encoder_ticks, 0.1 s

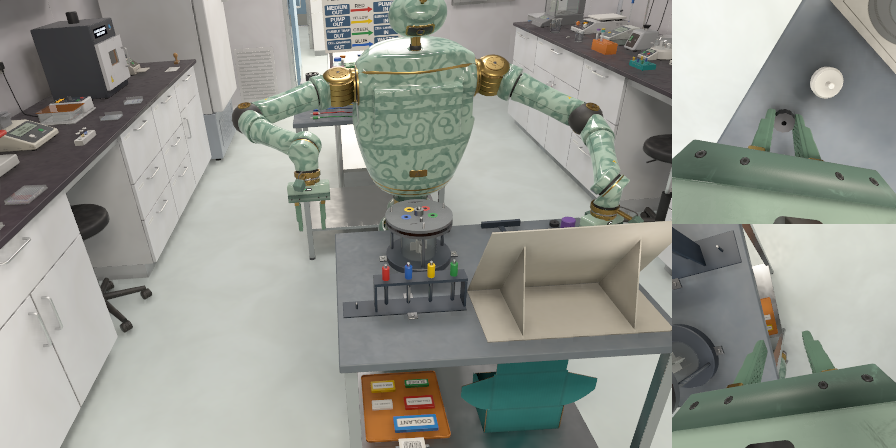R joints 80 69 -79 111 102 -93 71, 480 -348 146, 20 0 -98, 0 -100 0, 50. L joints 66 54 -74 71 102 -89 65, 522 427 14, -1 1 -100, 37 -93 -1, 25. Torso joints 311. Base. Camera 1685 -284 821, -87 0 -49, 4 100 -7
2959,2828,1145,3316,3203,989,2859,50,2800,2659,1209,2856,3204,1030,2787,25,311,0,0,2048

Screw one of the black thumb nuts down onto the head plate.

2959,2828,1145,3316,3203,989,2858,50,2805,2664,1209,2868,3208,1021,2797,0,311,0,0,2048
